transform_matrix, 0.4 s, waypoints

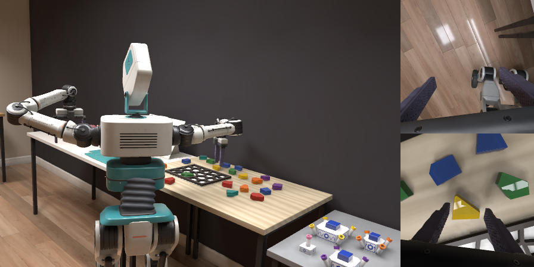R 431 -570 49, 0 0 -100, -100 -5 0, 69. L 320 320 227, 0 0 -100, 24 -97 0, 128. Base. Camera -1645 178 656, 94 -28 -19, -27 -96 5
right matrix: 0.052 -0.999 -0.003 0.431 -0.999 -0.052 0.004 -0.570 -0.004 0.002 -1.000 0.049; gripper: 0.069
left matrix: 0.970 0.241 0.004 0.320 0.241 -0.970 -0.001 0.320 0.003 0.002 -1.000 0.227; gripper: 0.128
base: 0.000 0.000 0.000

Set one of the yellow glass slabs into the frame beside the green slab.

right matrix: 0.060 -0.998 0.000 0.432 -0.998 -0.060 -0.007 -0.568 0.007 0.001 -1.000 0.027
left matrix: 0.970 0.241 0.003 0.320 0.241 -0.970 -0.001 0.320 0.003 0.002 -1.000 0.227
